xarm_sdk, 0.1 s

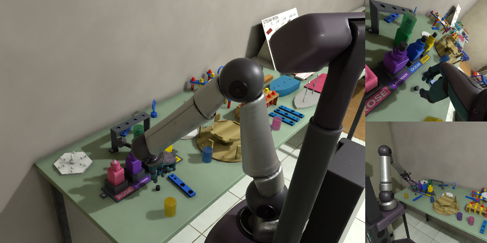R 428 48 63, 1 1 -100, 29 -96 0, 21, tips 15 28 124, 24 65 125, 6 65 125, -10 40 66, -21 39 59. Base. Camera -188 667 880, 54 -63 -56, -74 -67 5
arm.set_servo_cartesian([428.2, 47.8, 62.5, -179.8, -0.4, 16.7])
arm.set_gripper_position(190)
arm.move_thumb(15.1, 28.5, 124.1)
arm.move_index(23.5, 64.9, 125.4)
arm.move_middle(5.9, 64.8, 125.4)
arm.move_ring(-9.8, 40.4, 66.2)
arm.move_little(-21.0, 39.3, 59.3)
base.move(0.0, 0.0, 0.0)

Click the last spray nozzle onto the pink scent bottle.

arm.set_servo_cartesian([429.1, 48.6, 61.8, -179.9, -0.4, -13.1])
arm.set_gripper_position(191)
arm.move_thumb(15.0, 28.7, 124.3)
arm.move_index(23.5, 64.6, 125.0)
arm.move_middle(5.9, 65.0, 125.5)
arm.move_ring(-9.9, 40.6, 66.2)
arm.move_little(-20.7, 39.3, 59.3)
